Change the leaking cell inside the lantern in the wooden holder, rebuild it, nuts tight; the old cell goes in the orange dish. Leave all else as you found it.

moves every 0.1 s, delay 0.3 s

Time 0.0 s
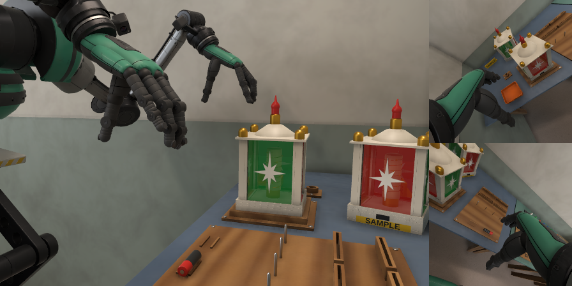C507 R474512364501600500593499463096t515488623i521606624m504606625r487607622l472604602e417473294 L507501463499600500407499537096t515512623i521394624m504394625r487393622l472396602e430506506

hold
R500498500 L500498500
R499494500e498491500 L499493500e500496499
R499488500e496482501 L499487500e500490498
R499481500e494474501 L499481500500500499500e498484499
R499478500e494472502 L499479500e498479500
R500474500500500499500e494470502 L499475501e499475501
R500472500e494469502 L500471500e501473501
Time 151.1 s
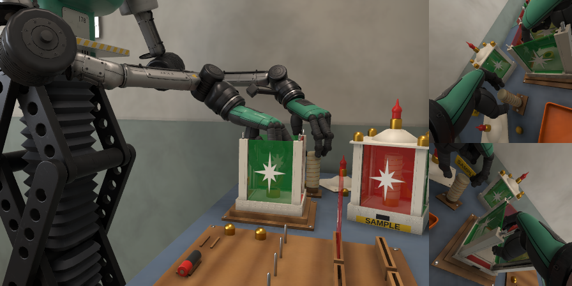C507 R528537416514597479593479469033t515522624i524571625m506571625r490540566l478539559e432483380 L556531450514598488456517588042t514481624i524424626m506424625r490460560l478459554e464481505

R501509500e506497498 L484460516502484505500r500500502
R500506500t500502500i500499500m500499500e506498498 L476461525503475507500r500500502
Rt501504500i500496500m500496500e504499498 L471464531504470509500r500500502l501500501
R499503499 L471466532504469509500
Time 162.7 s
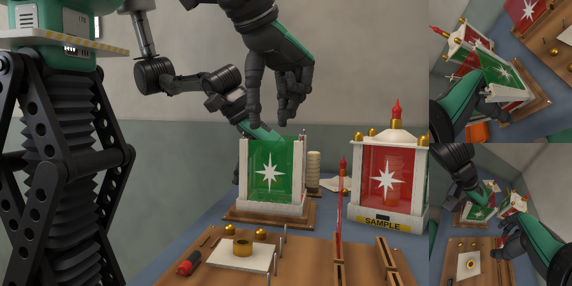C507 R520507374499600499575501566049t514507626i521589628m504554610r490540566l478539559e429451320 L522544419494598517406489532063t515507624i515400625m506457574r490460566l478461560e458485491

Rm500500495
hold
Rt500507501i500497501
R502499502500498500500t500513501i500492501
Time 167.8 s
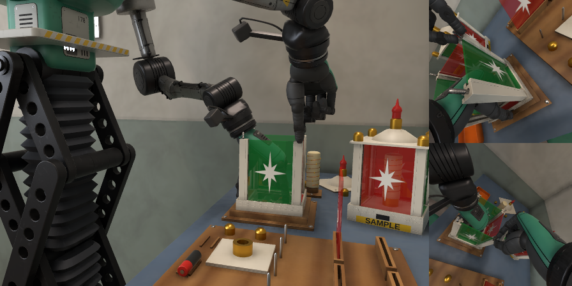C507 R538515400500600499540501592000t515535625i516555625m506544575r490540566l479539560e456456345 L523551419494598517406488533053t515499625i515404626m506456572r490460564l479461558e458485490

Ri499507502 L500500500499500498500m500500497r500500497l500499498
Ri499508502 L500500500499500498500m500500497r500500497l500499498
Ri499509502 L500499500499500498500m500500497l500499498
L500499500499500498500m500500497r500499498l500499498
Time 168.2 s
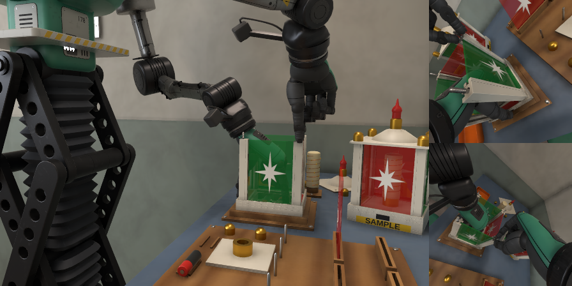C507 R538515400500600499540501592000t515535625i516555625m506544575r490540566l479539560e456456345 L523550419495598517406489533053t516498625i515404626m506456568r491460561l479460555e458485490

Ri498509502 Lm500500497l500499498
Ri498510502 L501500500500500499500m500499498r499499499
L501500500r499499499
Ri498510502 Lm500499499
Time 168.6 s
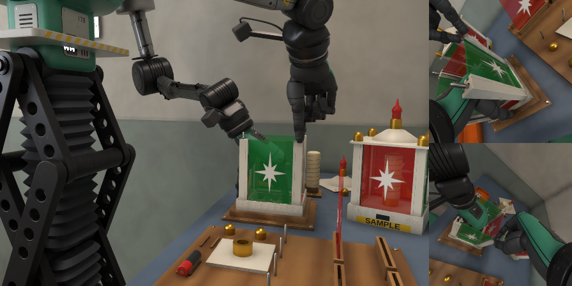C507 R538515400500600499540501592000t515535625i516556625m506544575r490540566l479539560e456456345 L522550419497599515406492533052t515498625i515404626m506456565r491460558l478459552e457485491

R501500500500500500500 Lr500499499
Ri498510503 Lr500498499
hold
hold
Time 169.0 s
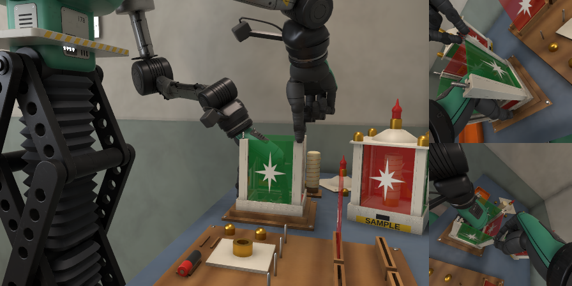C507 R538515399500600499540501592000t515535625i516557625m506544575r490540566l479539560e456456345 L523550419498599515406493533053t515498625i515405626m506455563r490459557l478458551e457485491

Ri500503500
hold
R499505499i500499499 L501501500500500500500
R498510498499500501500i500498499 L500501500500500499500
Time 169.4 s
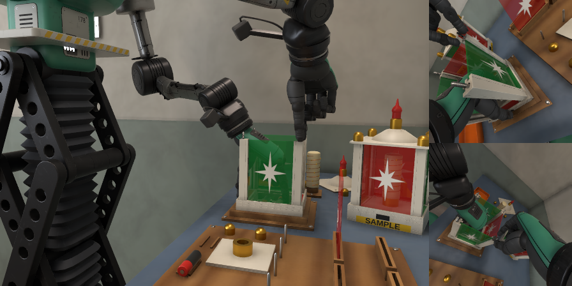C507 R538515400500600500540500592003t515536625i515564627m506544575r490540566l479539560e456456344 L523550419498599515406493533053t515498625i515405626m506455563r490457556l478458551e457485491

R498511498498500501500i500497499 Lt501461496
R498511497i500498500 L500500500499500498500
Rt500501499i500498500 Lt502462496
Ri500498500
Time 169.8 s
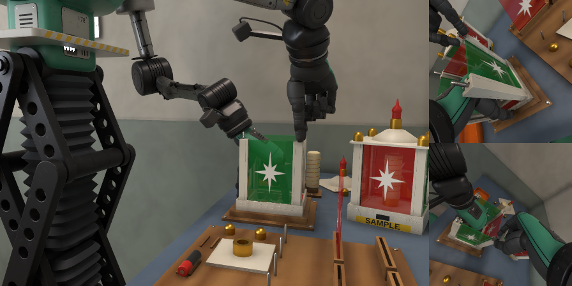C507 R538515400500600500540500592003t515535625i515562626m506544575r490540566l479539560e456456345 L523550419499599515406494533053t515498625i515405627m506455563r490457556l478458551e456485491

Ri500497500 Lt502462496
R498511496
Ri500496499
Rt500502500
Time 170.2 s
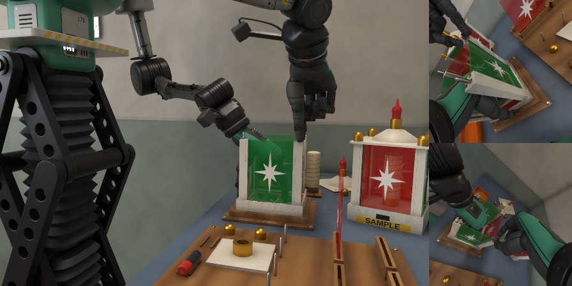C507 R538515400501600500540500592003t515535624i515561626m506544575r490540566l479539560e456456345 L522549419502599514406497533051t515498625i514407627m506455563r490457556l478458551e456485492

Rt501503500i501496499
Ri501495499 L502501499500500500500
Rt501503499
Rt501503499i501494499 Lt502462496
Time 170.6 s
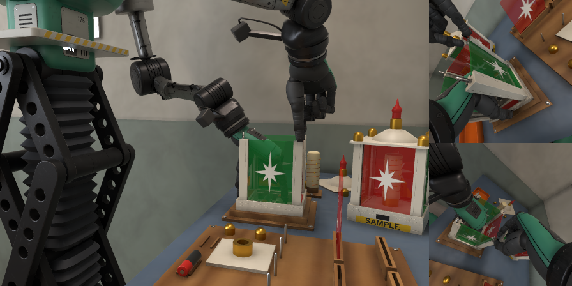C507 R538515400501600500540500592003t514534625i515560626m506544575r490540566l479539560e456456345 L522549419502599514406498533050t515497625i514408627m506455563r490457556l478458551e455485492

Lt502461496i503531498
Rt501503499 Lt504450486i505538485
hold
Ri500501500 Lt503462492i504529491
